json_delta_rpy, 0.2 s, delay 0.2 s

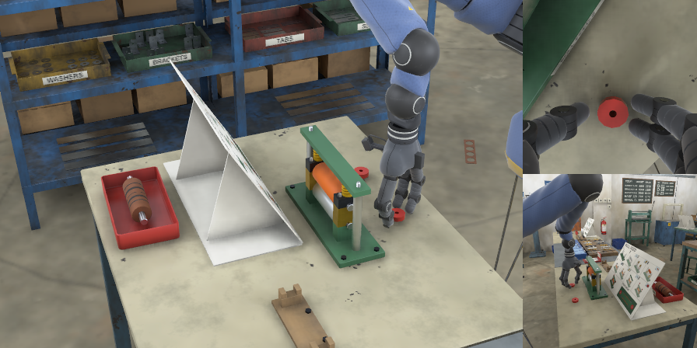R 523 -111 26, 1 0 -100, -91 -42 -1, 45, tips 0 -35 177, 15 33 178, -15 33 178. Base. Camera 1438 1013 1034, -39 -75 -54, -87 48 -3

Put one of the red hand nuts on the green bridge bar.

{"arm": {"position": {"x": 0.6, "y": -0.1, "z": -0.4}}}
